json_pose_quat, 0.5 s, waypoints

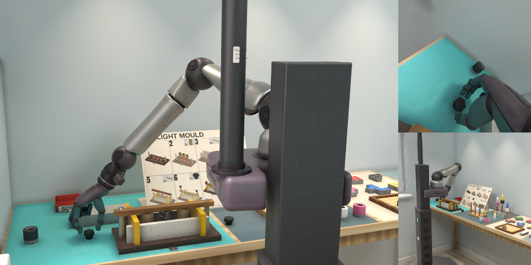R 328 506 36, 0 0 -100, -15 99 0, 37, tips 15 21 125, 24 73 126, 7 73 125, -10 40 66, -21 39 59. Base. Camera -937 355 565, 97 -14 -19, -14 -99 1
{"arm": {"position": [0.328, 0.506, 0.036], "rotation": [0.002, 0.077, -0.997, 0.000], "gripper": 0.037, "thumb": [0.015, 0.021, 0.125], "index": [0.024, 0.073, 0.126], "middle": [0.007, 0.073, 0.125], "ring": [-0.010, 0.040, 0.066], "little": [-0.021, 0.039, 0.059]}, "base": [0.000, 0.000, 0.000]}

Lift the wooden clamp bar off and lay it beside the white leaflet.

{"arm": {"position": [0.324, 0.462, 0.128], "rotation": [0.000, -0.197, -0.980, 0.003], "thumb": [0.015, 0.020, 0.125], "middle": [0.006, 0.073, 0.125], "ring": [-0.010, 0.040, 0.065], "little": [-0.021, 0.039, 0.060]}, "base": [0.000, -0.001, 0.000]}
